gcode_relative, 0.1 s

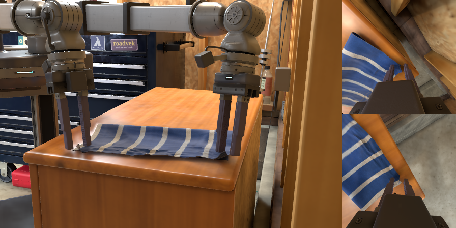R 597 111 756, 18 3 -98, 16 -99 0, 26. L 763 349 759, 14 -20 -97, 98 16 10, 26. Camera 1293 -58 989, -85 46 -24, 47 88 1

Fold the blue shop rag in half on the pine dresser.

T1 G91 G1 X0.5 Y-2.8 Z0.0 A0.1 B0.4 C0.0 S25.5
T2 G91 G1 X3.6 Y0.5 Z-0.2
